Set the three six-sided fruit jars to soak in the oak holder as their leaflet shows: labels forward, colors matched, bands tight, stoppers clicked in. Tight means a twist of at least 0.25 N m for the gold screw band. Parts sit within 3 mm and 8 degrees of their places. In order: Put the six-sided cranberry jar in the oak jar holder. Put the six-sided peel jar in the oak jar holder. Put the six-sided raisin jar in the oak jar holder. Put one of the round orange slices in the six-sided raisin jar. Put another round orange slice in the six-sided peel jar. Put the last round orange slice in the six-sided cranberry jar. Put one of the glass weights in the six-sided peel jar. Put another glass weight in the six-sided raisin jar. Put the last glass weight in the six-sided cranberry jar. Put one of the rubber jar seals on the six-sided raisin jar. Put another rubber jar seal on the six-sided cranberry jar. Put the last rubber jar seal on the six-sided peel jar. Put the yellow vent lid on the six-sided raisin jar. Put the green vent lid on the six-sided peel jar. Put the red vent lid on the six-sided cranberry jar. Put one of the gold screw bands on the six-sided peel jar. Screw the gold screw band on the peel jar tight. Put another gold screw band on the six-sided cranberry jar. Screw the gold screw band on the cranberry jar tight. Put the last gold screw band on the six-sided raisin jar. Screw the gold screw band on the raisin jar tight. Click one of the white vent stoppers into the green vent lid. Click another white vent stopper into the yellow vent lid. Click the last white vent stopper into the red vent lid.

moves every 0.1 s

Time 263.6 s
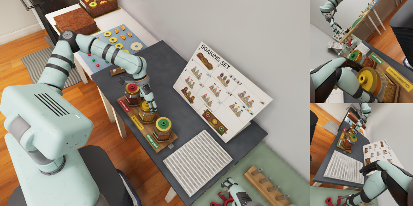C558 R564672270500600500491500600067t513500604i520579606m506579606e521630192 L496693372500600500438500579077t513506604i519416606m505416605e415637413

L499483500
L499481500
L499484500
L498489500
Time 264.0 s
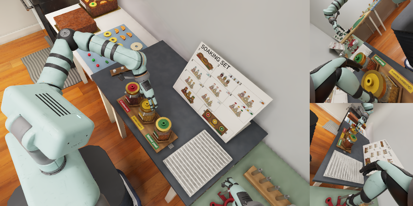C558 R564672270500600500491500600067t513500604i520579606m506579606e521630192 L496686372500600500439500579077t513506604i519416606m505416605e414634412

L498494500
L499497500
hold
hold
hold
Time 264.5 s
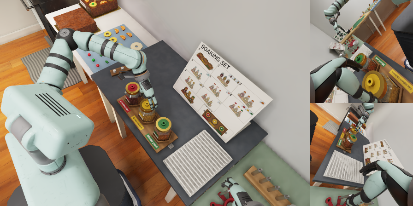C558 R564672270500600500491500600067t513500604i520579606m506579606e521630192 L496685372500600500439500579077t513506604i519416606m505416605e414634412

Lt500501500i499499500m499510499
Lt500503500i497497499m499528491
Lt500504499i495496498m499543473
Lt500504499i495496498m501537462
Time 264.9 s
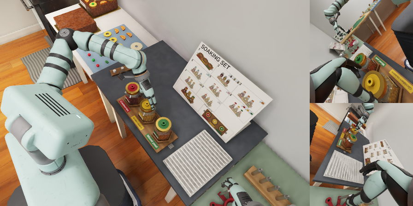C558 R564672270500600500491500600067t513500604i520579606m506579606e521630192 L496685372500600500439500579064t513509604i516413605m504452589e414634412

Li496497499m501520467
Lm501506482
Lm500501493
hold
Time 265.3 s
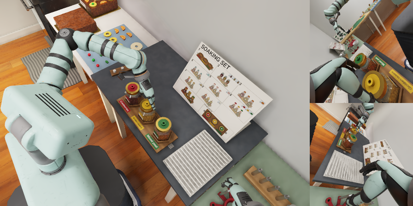C558 R564672270500600500491500600067t513500604i520579606m506579606e521630192 L496685372500600500439500579061t513511603i513411604m505463563e414634412

L499497499
L499492499
L498485501500499500500t500496501i500504501
L496477505500498500500t500490501i500510501
